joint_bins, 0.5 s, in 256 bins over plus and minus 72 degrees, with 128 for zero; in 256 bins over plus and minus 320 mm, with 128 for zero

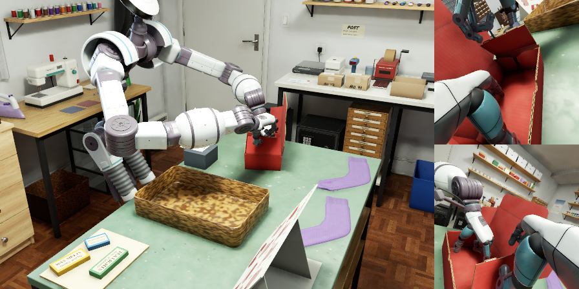R joints 76 53 -61 99 107 -37 -32, 739 -115 146, 10 46 -88, 51 74 44, 32, tips 24 22 136, 24 94 138, 8 54 93. L joints 79 38 -74 104 50 -57 27, 701 11 21, 0 -1 -100, -77 64 0, 69, tips 20 4 153, 20 -118 154, 9 -54 91. Torso joints 498. Base. Camera 1056 -1731 843, -29 87 -41, 95 32 0

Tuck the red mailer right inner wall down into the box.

129 129 126 129 126 131 132 69 128 128 128 128 128 128 128 128 128 128 128 128 128 128 128 128 143 128 128 128 128 128 128 128 128 128 128 128 128 128
